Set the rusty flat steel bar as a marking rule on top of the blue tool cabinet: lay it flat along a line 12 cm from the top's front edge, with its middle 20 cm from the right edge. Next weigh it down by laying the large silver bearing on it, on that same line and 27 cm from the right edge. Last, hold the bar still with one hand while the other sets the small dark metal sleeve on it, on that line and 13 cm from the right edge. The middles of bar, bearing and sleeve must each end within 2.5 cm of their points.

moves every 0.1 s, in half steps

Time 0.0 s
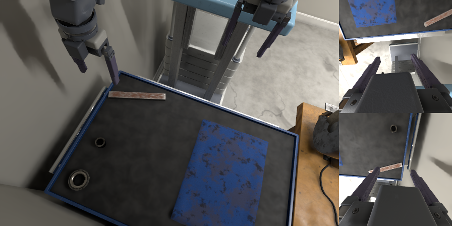C564 R464610328500600500406500535080e487512389 L554596344500600500406500535080e587494398

R500500500500500500470
R504506503500504500500
R507514505502512499500
R514528511503524496500
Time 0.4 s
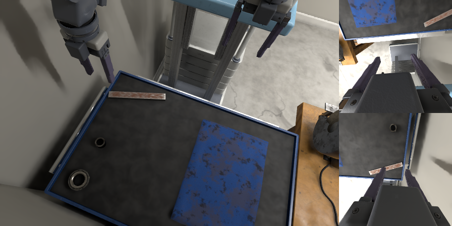C564 R465611328500600500408500538050e487512389 L554596344500600500406500535080e587494398

R519540515503534496500
R522548518504542494500
R524552522504544494500
R527554523504546494500
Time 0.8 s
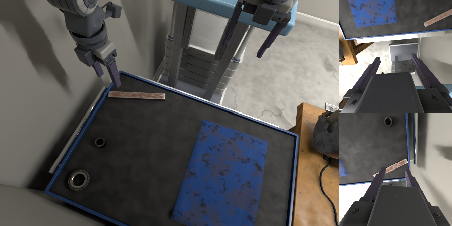C564 R468619331504600502419502559050e486513387 L554596344500600500406500535080e587494398

R527556523504546494500
R527556523504548494500
R527556523504548494500
R527554523504548494500
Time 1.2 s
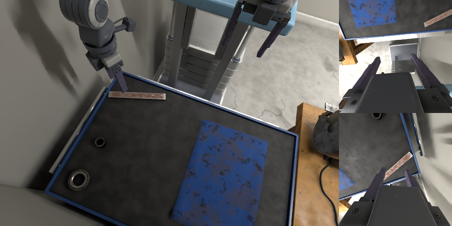C564 R473628335508600502438503579050e486515385 L554596344500600500406500535080e587494398

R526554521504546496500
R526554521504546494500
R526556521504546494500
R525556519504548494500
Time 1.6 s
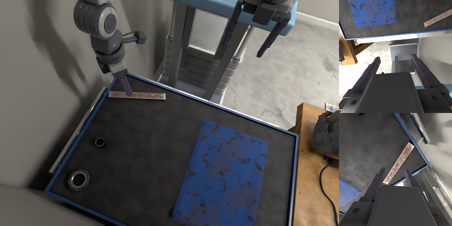C564 R477638338512599502462503592050e485518382 L554596344500600500406500535080e587494398

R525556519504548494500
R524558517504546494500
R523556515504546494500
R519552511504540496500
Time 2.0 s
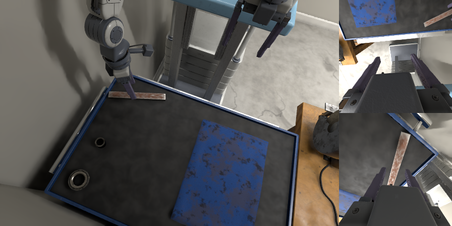C564 R481646341515599501485501599050e484522379 L554596344500600500406500535080e587494398

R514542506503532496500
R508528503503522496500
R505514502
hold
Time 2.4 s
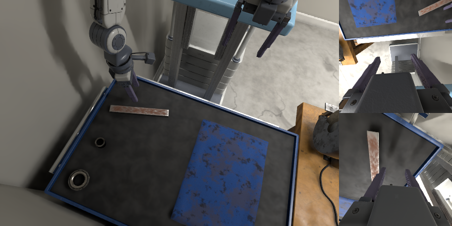C564 R482652342518598500500500600050e483525376 L554596344500600500406500535080e587494398

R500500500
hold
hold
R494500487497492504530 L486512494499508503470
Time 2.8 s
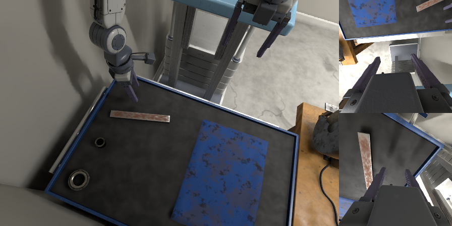C564 R482652342518598500500500600053e483525376 L554596344500600500406500535080e587494398

R486498471495484507500 L468526489497518504500
R474498452492474511500 L445546478495530507500
R467496438488466512500 L426558472494540510500
R463496429487462515500 L417566467493546512500
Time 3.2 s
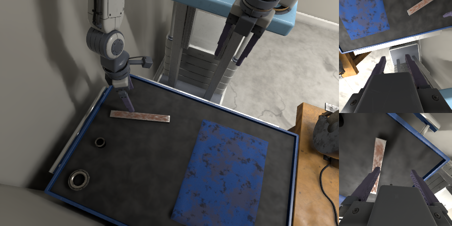C564 R478651334512599497485504599080e484527374 L545603340496600498414498551050e582496391

R460494424487458515500 L412568465493548512500
R459492422487458515500 L409568465491548513500
R458490423486458516500 L407568465491548513500
R458490423486458516500 L409568465491548513500
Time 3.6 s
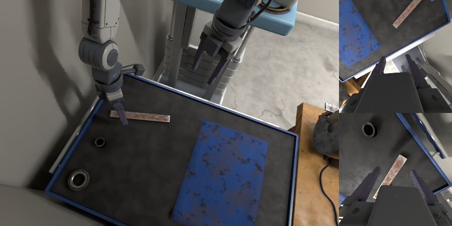C564 R471650321504600492461509592080e483530372 L529615335488599496432495573050e572500380

R460488424486458518500 L410568466491548513500
R459488422486458518500 L410568466491548513500
R459488422486458516500 L410570466491548513500
R459490422486458516500 L410570466491550513500
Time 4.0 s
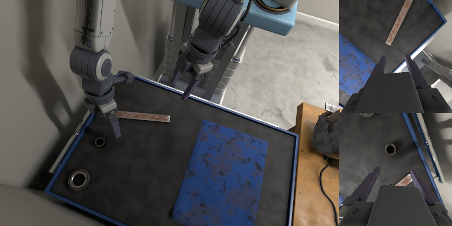C564 R466648310498599486442511581080e483534369 L516625330481598496452494587050e561508370

R459490422486458516500 L411570468493550512500
R459490422486458516500 L412572470491550513500
R459492422486458516500 L413574472491548513500
R461492421486458516500 L416578474491548513500
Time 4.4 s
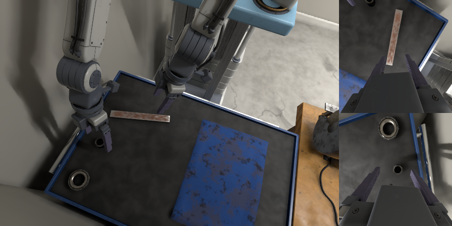C564 R458647295494597476421510561080e481540366 L500639324472596498482496598050e551520361

R463496420486458518500 L421578476493546512500
R463498420486458518500 L438570484494540510500
R464502422486458516500 L455556491494532510500
R465508424486458516500 L476534496
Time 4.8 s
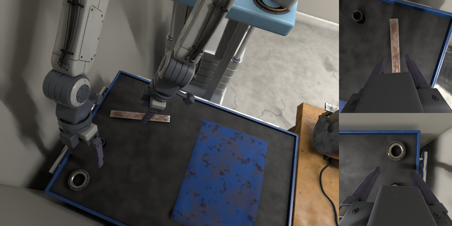C564 R452647282492594467408506539080e479549363 L490650321467594502504499600050e543532354

R468516426486458516500 L488516499
R475522441488466512500
R484524459492474511500
R493516477494484505500
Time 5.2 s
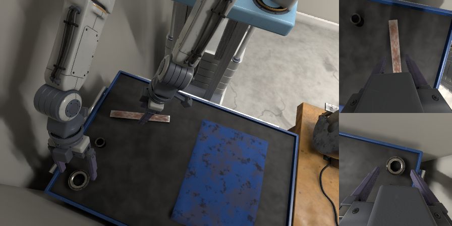C564 R448650272492591460402501520080e476561361 L489651321466594502506500600050e542534353

hold
R500502496
hold
hold
R499514494 L494514501
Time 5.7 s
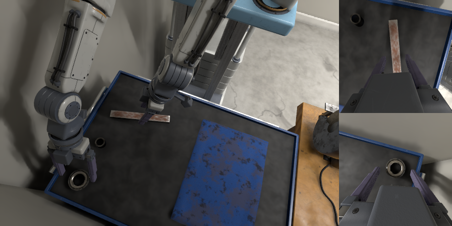C564 R448651271493591458402500518080e476563361 L489651321466594502506500600050e542534353

R499528489 L489528501
R497536486 L487536502
R498532487 L489530501
L494518501
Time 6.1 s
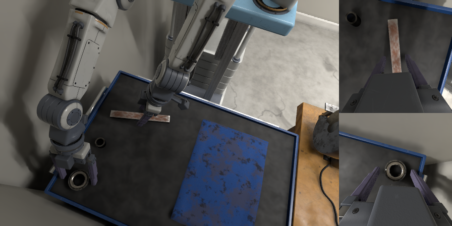C564 R447655270493591459402500518080e476570360 L487656322466594502506500600050e540538352

R500510496
hold
R500500500500500500460 L498500501500500500460
R500500500500500500460 L500500500500500500460
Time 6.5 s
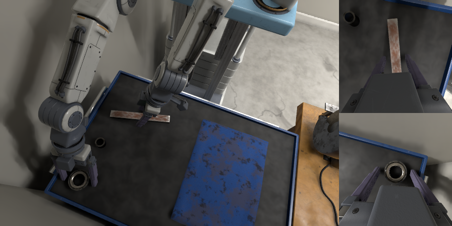C564 R447657269493591458402500518066e476572359 L487657322466594502506500600050e540539352

R500500500500500500460 L500500500500500500460
R500500500500500500490 L500500500500500500476
R500500500500500500490
R500500500500500500490
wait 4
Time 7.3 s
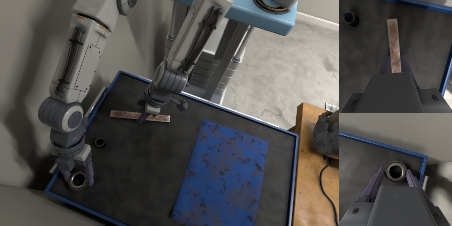C564 R447657269493591458402500518056e476572359 L487657322466594502506500600025e540539352

L502488499500502500500
L504478500500506500500
L522464500500516500500
L543460501500526500500
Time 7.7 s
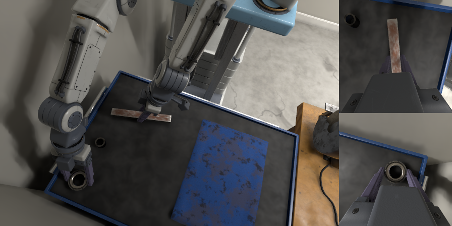C564 R447657269493591458402500518056e476572359 L488654322466594504511500599025e541537352

L564468499500534500500
L573484500500536500500
L562500499500532500500
L545510500500524500500
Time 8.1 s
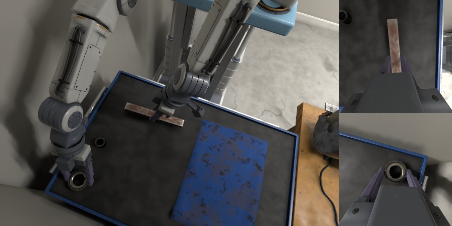C564 R447657269493591458402500518056e476572359 L499652321468594510530500595025e547533350

L523510502500514500500
hold
hold
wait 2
L500506500
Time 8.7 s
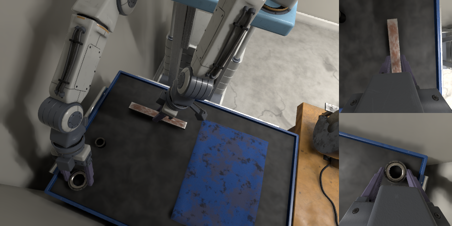C564 R447657269493591458402500518056e476572359 L501653322468594512535500594025e548534348

L500514500
L500520500
L500518500
L500512500
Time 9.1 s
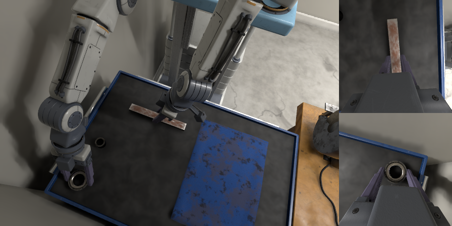C564 R447657269493591458402500518056e476572359 L501656322468594512534500594025e547536347

hold
hold
L500502500500500500525
hold
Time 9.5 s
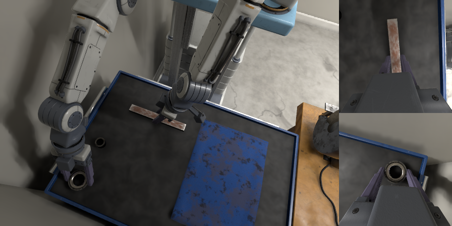C564 R447657269493591458402500518056e476572359 L501657322468594512535500594027e547537347

hold
hold
L501500502
hold
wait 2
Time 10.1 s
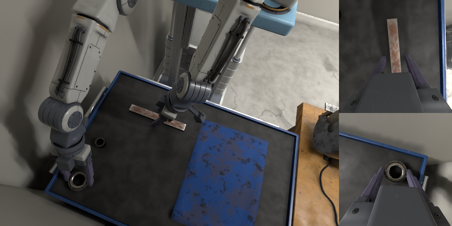C564 R447657269493591458402500518056e476572359 L501657322468594512534500594050e547537347

R503484501500498500500 L502486499
R510470506500494500500 L508470498
R537452520498482501500 L530448489499500498500
R567444541498468501500 L557434481498500496500
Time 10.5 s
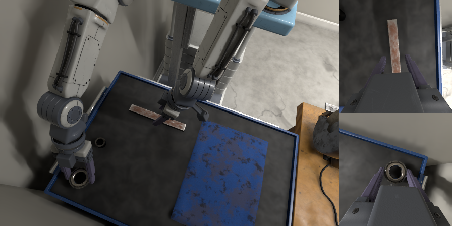C564 R450652271495590458401500512056e476566360 L504652321468594512534500594050e549534348

R596448560500458500500 L582430468497500495500
R609456571501454502500 L600434464499500494500
R616468577503452501500 L612442460498500492500
R621476579502452499500 L617448458498500492500
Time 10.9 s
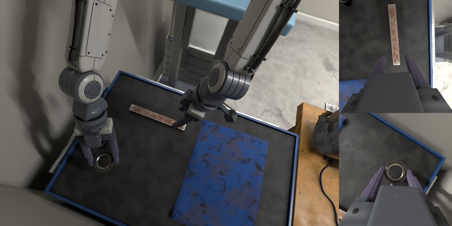C564 R468645282505590458401499486056e481545364 L520641315472595510534500594050e559525349

R622480580502452499500 L617454458496502493500
R622486580500452500500 L614460460497502495500
R622490580500450500500 L597472466499500494500
R622494580500450500500 L573482475
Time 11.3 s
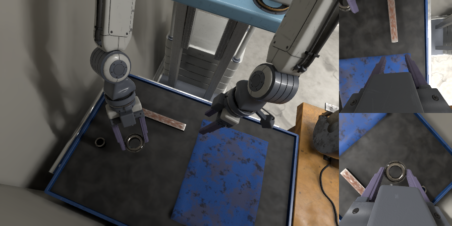C564 R489643295517590461408499460056e488533369 L538635308475596509535500594050e570519349

R621498579502450499500 L541492484
R619504579502452499500 L519496493499500498500
R617514578502452499500
R610524575500454500500
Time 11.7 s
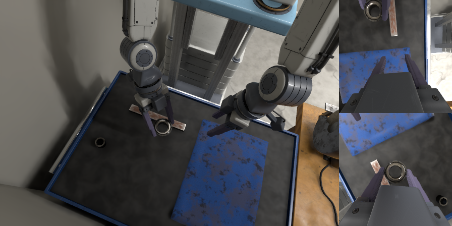C564 R509644308527591468423500436056e496527371 L542634307476597509535500594050e573519348

R587534560500460500500 L500500500
R561538541500470500500
R531530523500482500500
hold
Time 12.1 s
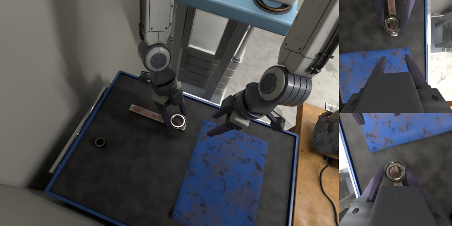C564 R519649314532591472434500425056e501528370 L542634307476597509535500594050e573519348

hold
hold
hold
R500508500
R500516500
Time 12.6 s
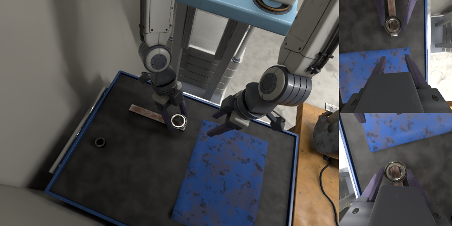C564 R519650315532591472435500424056e501529369 L542634307476597509535500594050e573519348

R500520500
R500518500
R498512501
R500508500
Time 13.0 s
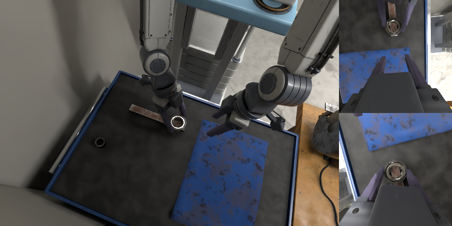C564 R519653315532591473435500424056e501531368 L542634307476597509535500594050e573519348

hold
R500502500500498500524
hold
hold
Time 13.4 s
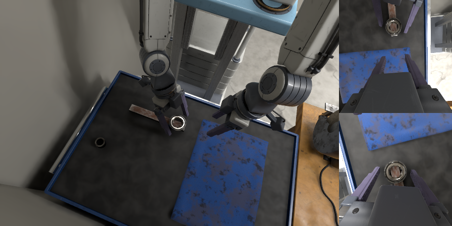C564 R519654315532591473435500424080e501532368 L542634307476597509535500594050e573519348

hold
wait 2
R498486501
R493472499
R467458492501500502500
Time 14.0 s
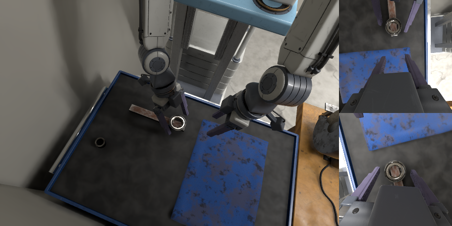C564 R518651315532591473436500424080e500530368 L542634307476597509535500594050e573519348

R437452484504500504474
R404458478505502506500
R387468473506502508500
R378480473506500508500
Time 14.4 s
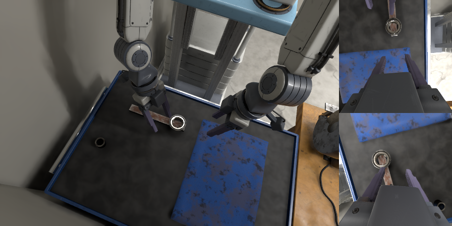C564 R503645311529592475435500424054e494528371 L542634307476597509535500594050e573519348

R374488471506500508500
R372494472508500507500
R371500470506500508500
R373506469506500508500
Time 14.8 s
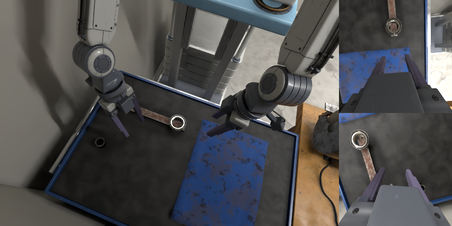C564 R482644306525594479435500424054e484532370 L542634307476597509535500594050e573519348

R375512468506500508500
R379520466506500508500
R387528469505500506500
R413536474504500507500
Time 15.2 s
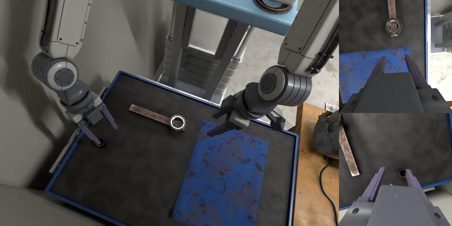C564 R464646301522596482435500424054e474543368 L542634307476597509535500594050e573519348

R444536481
R473526486
R488514495
R496504497
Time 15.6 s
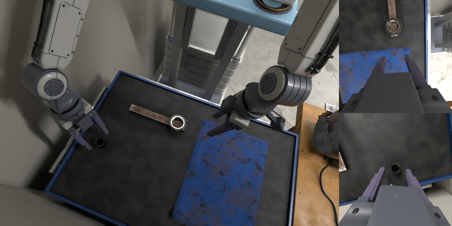C564 R457651299520597483435500424054e471551366 L542634307476597509535500594050e573519348

hold
hold
R507514496
R513526494
R514534493
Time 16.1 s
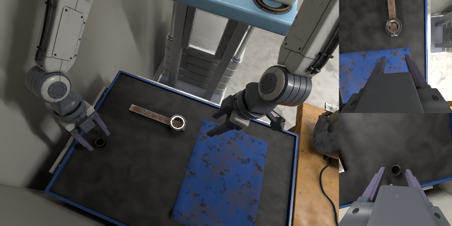C564 R458653298520597483435500424054e471552365 L542634307476597509535500594050e573519348

R510530493
R504520496
hold
hold
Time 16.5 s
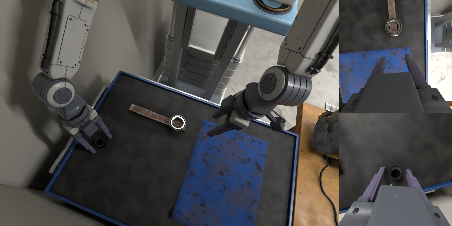C564 R459657297520597483435499424054e472555364 L542634307476597509535500594050e573519348

R500500500502500499460
R500500500502500499460
R500500500500500500467
hold
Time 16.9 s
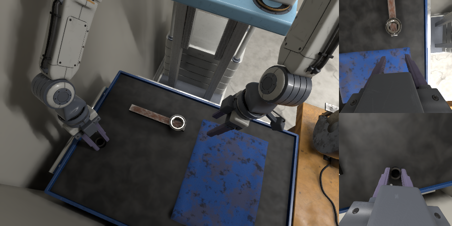C564 R459657297520597483435500424029e472556364 L542634307476597509535500594050e573519348

hold
hold
R501488502 L483508506500500500496
R505474506500498500500 L462518514
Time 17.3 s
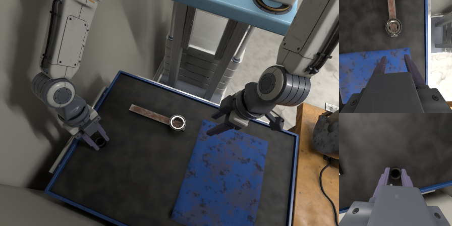C564 R459657297520597483435500424029e472555364 L540635307476597509535500594046e573519348

R520458523500490500500 L430530526
R539450543500484500500 L408538534
R561454566502476499500 L389544541
R573462580502474499500 L381548543
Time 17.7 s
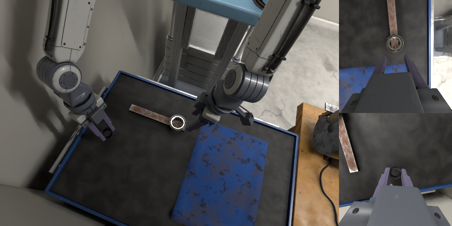C564 R466649305521597485443500418029e474544367 L525641313476597509535500594046e564522348

R580474590502472499500 L381552543
R584484593500472500500 L389558541
R583496591500472500500 L415562531
R576506585502474499500 L444560521
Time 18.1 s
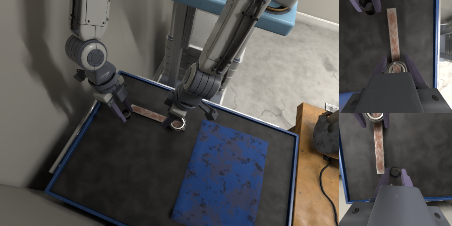C564 R479647319523597488457499410029e480531372 L508651319476597509535500594046e551530349

R560518567502478499500 L471550510
R540524545502484499500 L488536504
R521520525
hold
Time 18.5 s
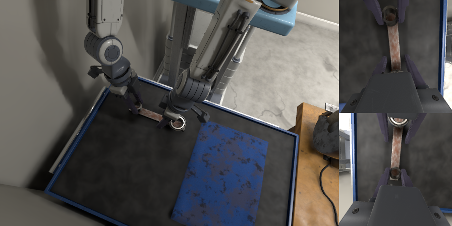C564 R486650327524597491465500406029e484529373 L506657320476597509535500594046e547535348

L500502500
L500500500500500500460
L500502500500500500460
L500500500500500500460
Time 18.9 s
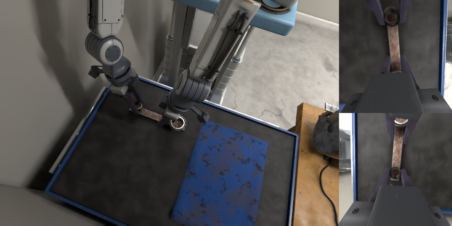C564 R486650327525597491465500406029e484529373 L506657320476597509535500594025e547536348

L500500500500500500476
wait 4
R500508500
R499516498
R499520498
